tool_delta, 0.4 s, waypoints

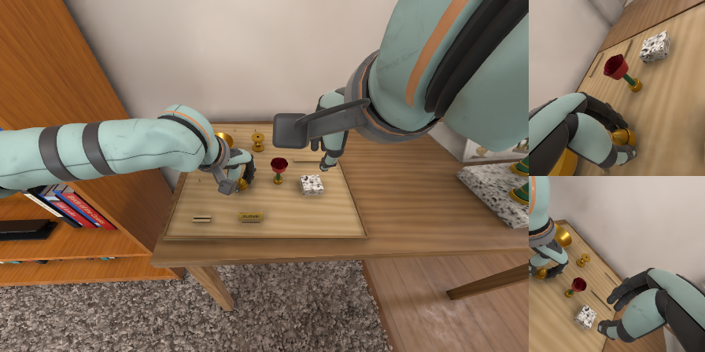R 80 176 202, 1 99 12, 1 -12 99, 22, tips 12 22 105, 20 57 105, 6 57 105. L -50 342 291, 0 100 -1, -56 0 -83, 21, tips 13 -20 104, 20 -53 105, 5 -54 105. Base. Head 0 21. Camera 367, 0 74 67, 100 0 0

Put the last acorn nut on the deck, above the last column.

R567492574496500500499t500500500i500500501m500500500 L460512439500500500482t501485496i499507498m500506498 B500500500
